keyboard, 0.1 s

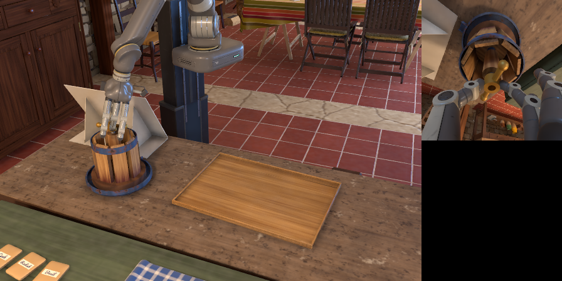R -380 707 1423, -28 96 -7, 18 -2 -98, 26, tips 0 -26 175, 30 94 176, 0 24 178, -30 94 176. Base. Camera 957, -1 49 87, 100 2 0

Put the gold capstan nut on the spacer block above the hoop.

> s1 e2 x15
